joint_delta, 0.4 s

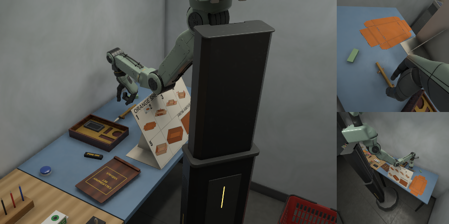R joints -24 30 66 -9 -107 137, 610 210 88, 15 36 -92, -39 -83 -39, 13, tips 20 34 149, 21 79 150, 8 53 90, -13 49 80. Torso joints 830. Base. Camera -1051 508 1093, 80 -26 -54, -30 -95 2

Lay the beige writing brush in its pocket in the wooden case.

R514525424550506722499t500501500i500500500m500500500r500500500 B500500500
